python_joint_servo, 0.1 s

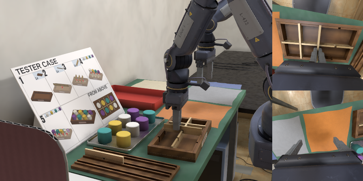R joints -10 24 1 111 -26 52 28, 412 -170 129, 0 0 -100, 0 100 0, 110. L joints -15 32 -9 119 -27 35 38, 390 164 50, 0 0 -100, -14 99 0, 5. Torso joints 495. Base. Camera -7 1102 472, 48 -83 -28, -87 -50 -2
right.servo_j([-0.176, 0.412, 0.015, 1.942, -0.450, 0.908, 0.490])
right.gripper.move(0.110)
left.servo_j([-0.261, 0.565, -0.155, 2.073, -0.468, 0.608, 0.670])
left.gripper.move(0.005)
torso.move(0.495)
base.move(0.000, 0.000, 0.000)

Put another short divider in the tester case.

left.servo_j([-0.259, 0.574, -0.158, 2.075, -0.471, 0.597, 0.671])
left.gripper.move(0.000)
